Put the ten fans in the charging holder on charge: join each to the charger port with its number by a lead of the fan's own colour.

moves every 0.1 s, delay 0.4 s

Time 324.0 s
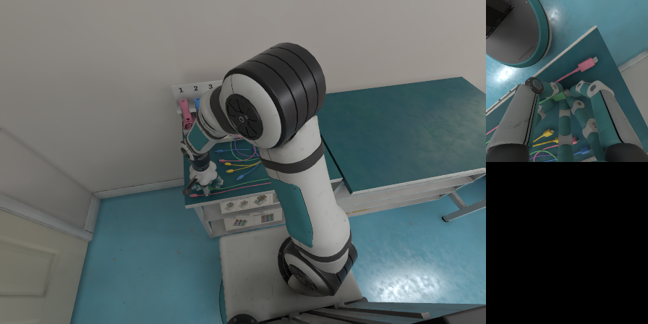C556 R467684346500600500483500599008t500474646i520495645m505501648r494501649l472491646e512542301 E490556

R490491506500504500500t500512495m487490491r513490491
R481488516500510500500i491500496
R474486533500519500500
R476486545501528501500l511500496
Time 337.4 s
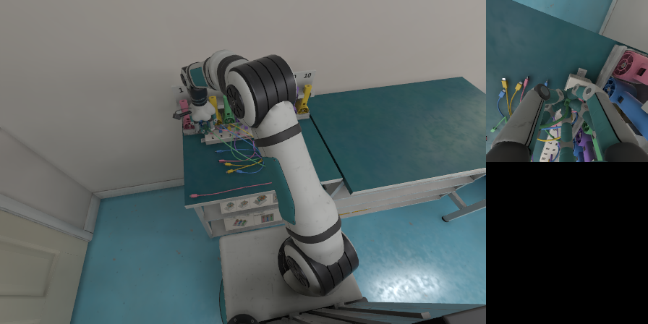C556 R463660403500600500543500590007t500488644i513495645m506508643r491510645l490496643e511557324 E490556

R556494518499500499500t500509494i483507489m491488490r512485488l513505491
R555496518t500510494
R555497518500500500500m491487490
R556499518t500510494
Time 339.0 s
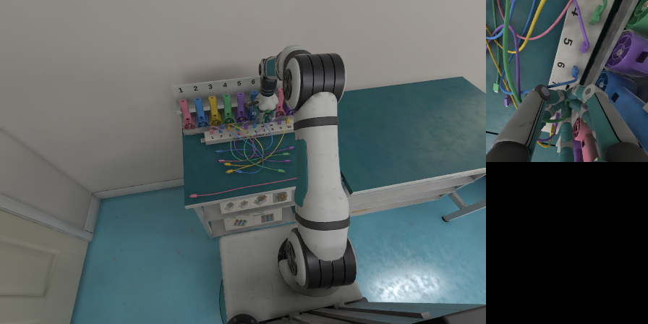C556 R528673427500600499543501590007t500489644i512495645m506508644r491510645l490496643e537561337 E490556

hold
hold
hold
hold
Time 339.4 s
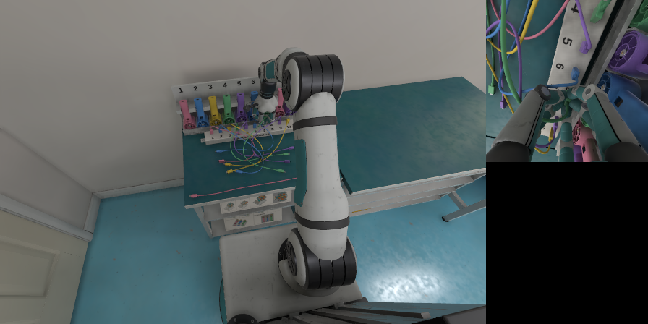C556 R528674427500600500543500590007t500489644i513495645m506508644r491510645l490496643e537562338 E490556

R500501499
R500504499
R500505499
R501503500t500511493i481507487m490486489r513484487l515506490
R501504500t500513492i479508485m488484487r514482485l517507488
R501505499t500515490i476509482m487482484r516480482l520508485
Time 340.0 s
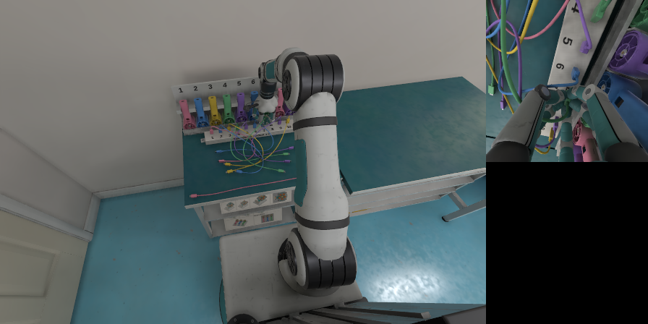C556 R528675427500600500543500590007t500489644i513495645m506508644r491510645l490496643e537562338 E490556

R501505499t500516490i475509481m486481483r517479481l521508484
hold
R501505499
R500506499
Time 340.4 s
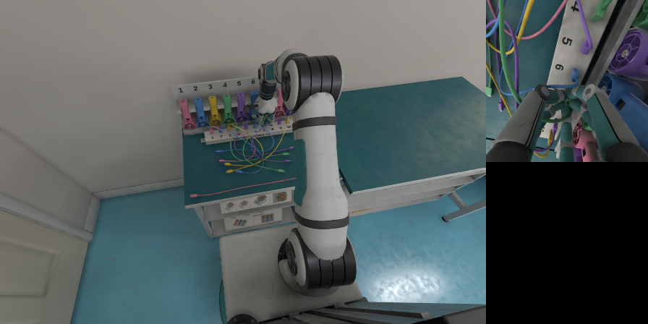C556 R527676427500600500543500590007t500489644i513495645m506508644r492510645l490496643e536563339 E490556

R500506499
R501505499
R501505499
hold
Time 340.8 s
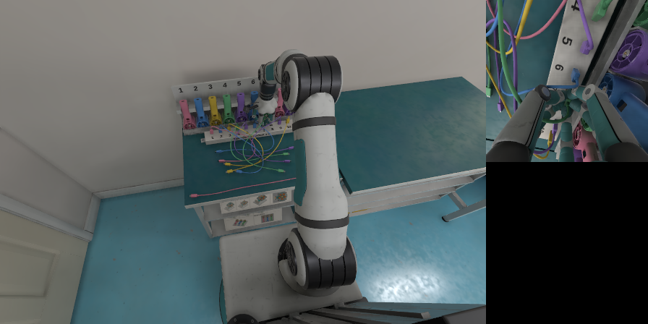C556 R527676427500600500543500590006t500489644i512494645m506508644r492510645l490496643e536564339 E490556

R501506499
hold
hold
R501507499
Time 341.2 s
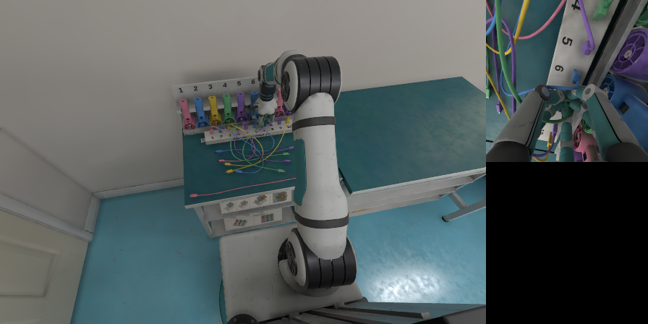C556 R527677427500600500543500590006t500489644i512494645m506508644r492510645l490496643e536564339 E490556

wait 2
R501503499
R501499499m486481483r517479481l521508484
R501498499t500510493i482507487m490487488r512485487l514506489
Rt500498499i497503497m500500498r503498497l500501499
R501498499t500489502i508499501m506509502r496507501l489497503
R501497499t500488503i509499502m507510503r495509502l488497504
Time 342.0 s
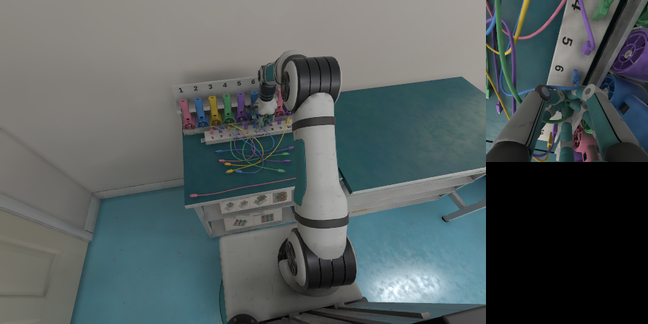C556 R527677427500600500543500590006t500489644i512494645m506508644r492510645l490496643e536564339 E490556

R501495500i510499502m507510504r495509502l487497504
R501492499t500497501i505499501m503504502r497504501l495499501
R500485499t500497500i504498500m503504500r497503500l496499500
R500477499t500495500i505498500m503504500r497504500l495499500
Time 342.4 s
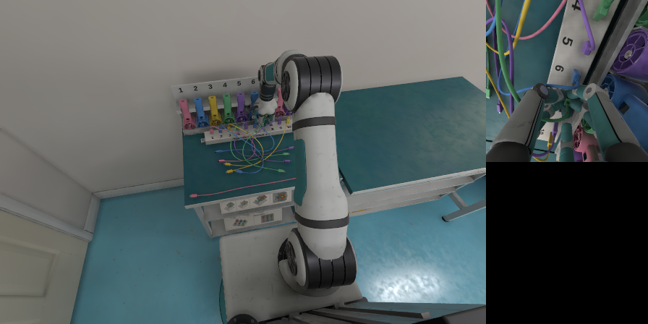C556 R527677427500600500543500590012t500486644i514494645m508510643r491512645l488495644e536563339 E490556

R501469498t500495500m503504500
R501462497m504506501l497499500
R502455496m504505501
R502452494m502502500
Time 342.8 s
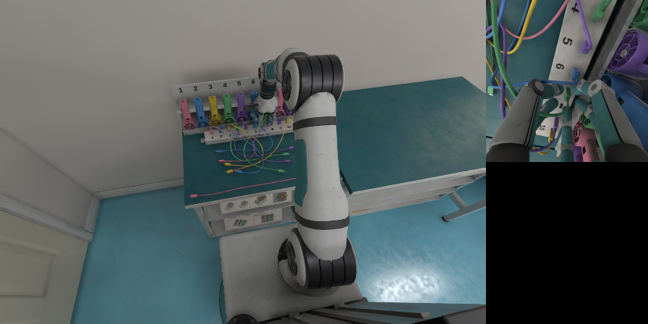C556 R527673427500600500543500590031t500477647i523493646m514519647r486519647l477493646e537562337 E490556

R502458492
R502469492500500500500m499499500
R502483496
hold
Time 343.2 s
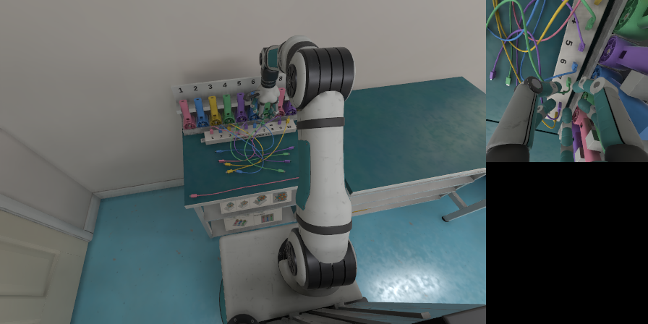C556 R528658425500600500543500590040t500472647i527491647m517523647r484523647l473491647e537556332 E490556

hold
hold
R508499486499496500500
R517500473499491500500
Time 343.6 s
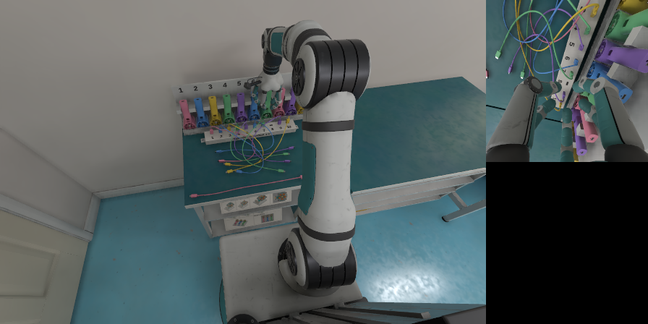C556 R528644423500600500543500590041t500472647i527491647m517523647r483523647l473491647e538550326 E490556

R525500460499486501500
R530501452498484501500
R533502448498483500500
R533502448498483500500
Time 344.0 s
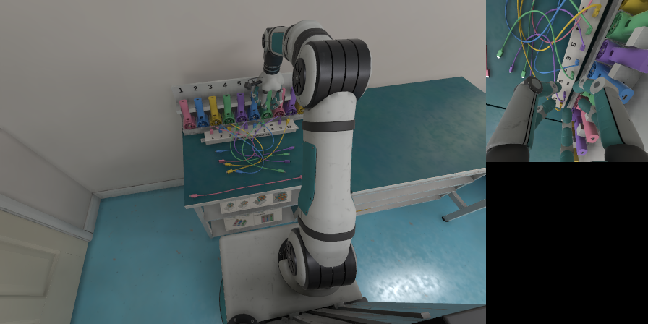C556 R529644421500600499540501591040t500472647i527491647m517523647r483523647l473491647e538549324 E490556

R532502448499484500500
R532502448500485501500
R533504448501486501500
R532509449501487500500
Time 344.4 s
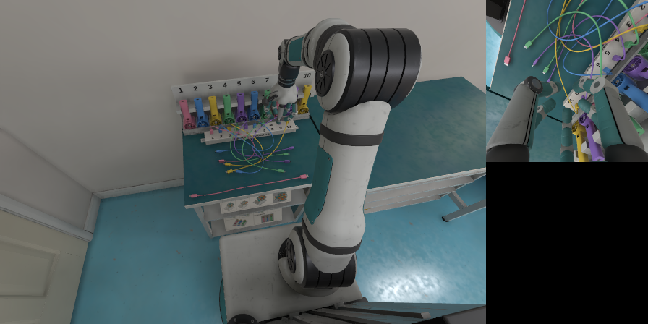C556 R542645402500600498518502598040t500472647i527491647m517523647r483523647l473491647e543540310 E490556

R529520453501489499500
R525532459501491499500
R518545472501495499500
R510552485
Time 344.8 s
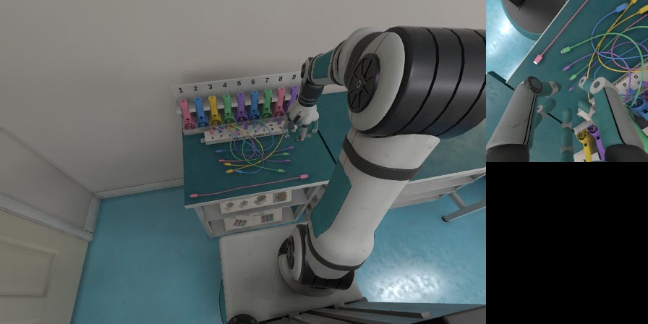C556 R556647379499600498495501600040t500472647i527491647m517523647r483523647l473491647e546533292 E490556

R504545493
R502530496
R501514498500500500500
R501504499
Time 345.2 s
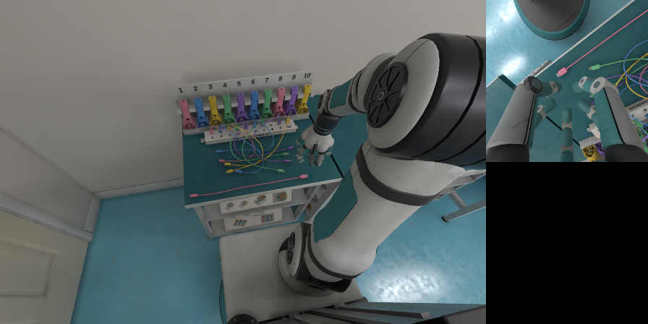C556 R566660362499600501482499598040t500472647i527491647m517523647r483523647l473491647e547531287 E490556

hold
R500499499
hold
hold
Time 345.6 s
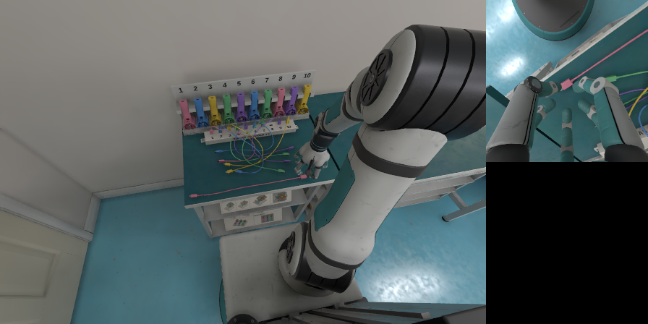C556 R567675360500600500481500598040t500472647i527491647m517523647r483523647l473491647e550534296 E490556

hold
R501509499
R502519499500501500500
R502523499
R501522499
R500517499
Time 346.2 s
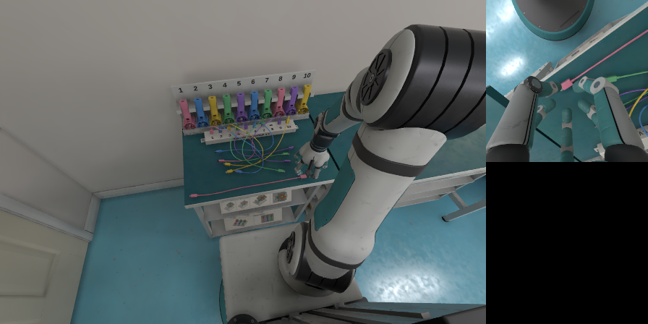C556 R567675360500600500481500598040t500472647i527491647m517523647r483523647l473491647e550534297 E490556

R500510499t500502500i498500500m499498500r501498500l502500500
R500505499t500505500i495501500m497496500r503496500l505501500
R500503499m497496500r503496500
Rt500505500i495502500m497496500r503496500l500501500
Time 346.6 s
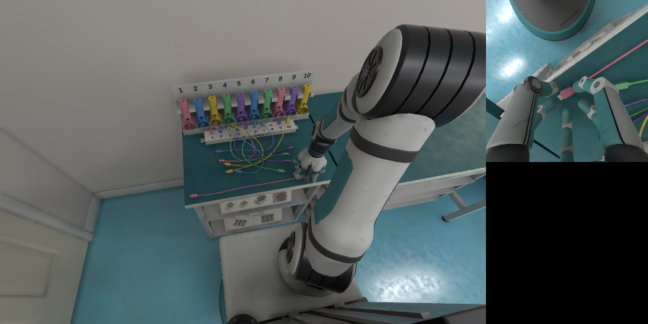C556 R568684359500600500482500598040t500472647i527491647m517523647r483523647l473491647e553537304 E490556

Rt500505500i494502500m497496500r503496500l499500500
Rt500505500i495502500m497496500r503496500l499500500
Rt500505500i495502500m497496500r503496500
Rt500505500i495502500m497495500r503496500
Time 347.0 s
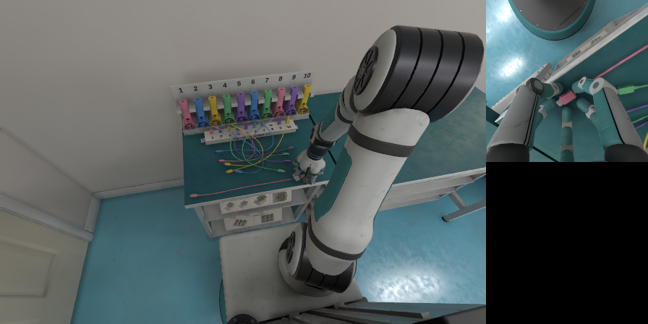C556 R568687360500600500482500598033t500476647i526492647m515520647r485520647l474492647e553538307 E490556

Rt500505500i499501500m498497500r503496500
Rt500505500m500500499r501499500
hold
Rt500505497i490504496m494492496r506492496l508503497
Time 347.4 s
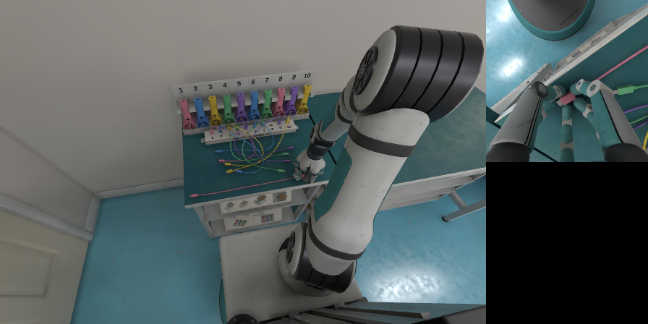C556 R568687360500600500482500598023t500482647i522492647m512516647r488516647l474492647e553538307 E490556

R501504499t500510494i483506492m489485492r510486491l516505493
Rt500514491i478508487m486480487r513481486l520507489
R501503498t500513492r512482487l518506490
R501501498i479507488l517506491
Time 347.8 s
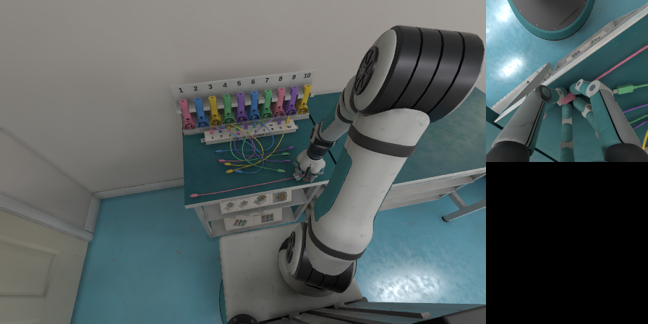C556 R568687360500600500482499598018t500486647i522492647m511516647r489515647l474491647e553538307 E490556

R502497499l516506492
R508490501
R517484504500499500500
R532485511499496500500
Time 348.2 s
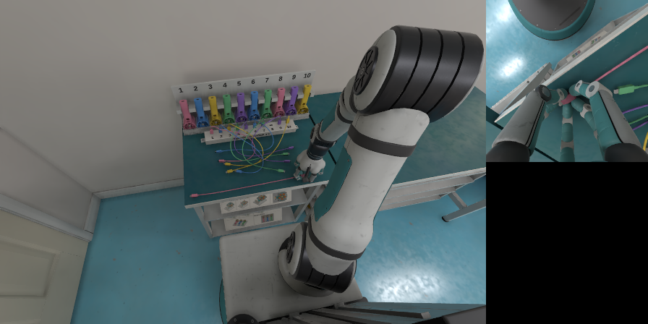C556 R568687360500600500482500598014t500487646i519493646m508514646r492514646l479493644e553538307 E490556

R547489519499494500500
R554493523499492500500
R555494523500490500500
R554494522500489500500
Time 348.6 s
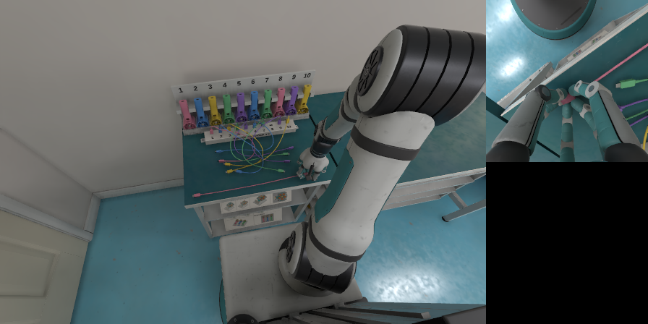C556 R571683360500600500482500598013t500487646i519493646m508513646r491513646l478492645e554537304 E490556

R552494523501487500500
R544494527502481499500
R532493530503474499500
R503493530505467500500
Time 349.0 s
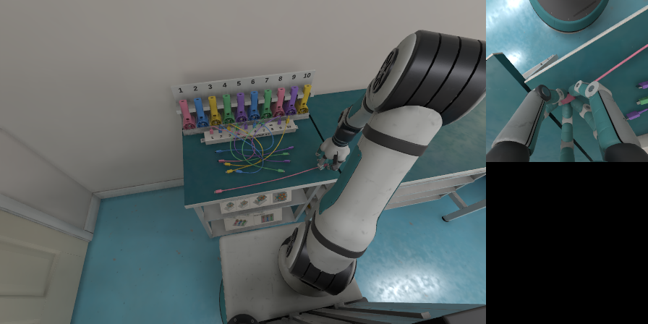C556 R593680370499600499470501595013t500487646i519493646m508513646r492513646l478492645e563542309 E490556

R475494528507463500500
R458494526508461499500
R452494525508461499500
R450494525508461498500
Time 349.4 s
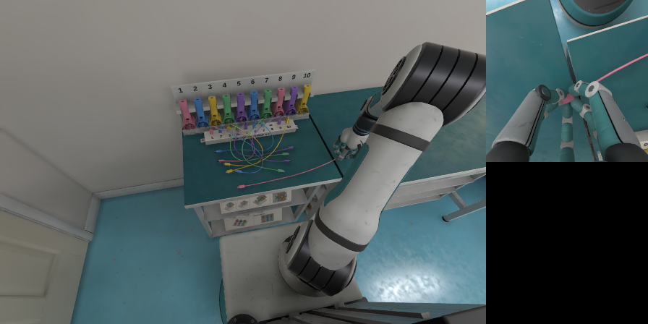C556 R612677382499600501444499583013t500487646i519493646m508513646r492513646l478492645e572548316 E490556

R450495525508461498500
R450496526509462498500
R452497529509464497500
R456501534507471497500
